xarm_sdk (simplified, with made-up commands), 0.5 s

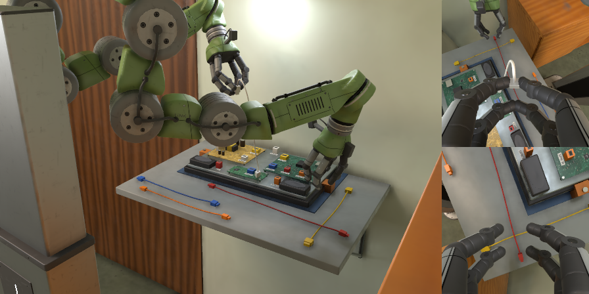R 434 -407 135, 7 25 -96, 96 -29 0, 30, tips 19 -23 147, 18 23 147, -18 23 147, -18 -23 147. L 458 -120 322, -25 -54 -81, -91 42 1, 6, tips 18 9 145, 18 -13 145, -18 -4 145, -18 4 145. Base. Camera -490 -776 618, 74 55 -38, 59 -81 0
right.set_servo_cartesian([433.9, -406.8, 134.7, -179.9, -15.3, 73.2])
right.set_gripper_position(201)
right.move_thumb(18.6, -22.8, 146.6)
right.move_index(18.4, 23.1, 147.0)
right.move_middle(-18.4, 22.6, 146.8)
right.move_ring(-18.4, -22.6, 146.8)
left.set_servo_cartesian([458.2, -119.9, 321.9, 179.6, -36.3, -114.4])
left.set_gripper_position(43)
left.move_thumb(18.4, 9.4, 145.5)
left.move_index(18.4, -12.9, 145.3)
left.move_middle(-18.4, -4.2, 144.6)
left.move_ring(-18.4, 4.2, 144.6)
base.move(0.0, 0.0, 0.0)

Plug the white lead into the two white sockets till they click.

right.set_servo_cartesian([433.4, -406.9, 134.9, -180.0, -15.3, 73.2])
right.set_gripper_position(203)
right.move_thumb(18.6, -23.5, 146.6)
right.move_index(18.4, 23.7, 147.0)
right.move_middle(-18.4, 22.5, 146.9)
right.move_ring(-18.4, -22.4, 146.8)
left.set_servo_cartesian([443.2, -156.4, 353.5, 179.7, -40.2, -119.5])
left.set_gripper_position(0)
left.move_thumb(18.4, -29.5, 116.6)
left.move_index(18.4, 41.5, 89.7)
left.move_middle(-18.4, 44.3, 92.9)
left.move_ring(-18.4, -44.3, 92.9)
base.move(0.0, -0.1, 0.0)
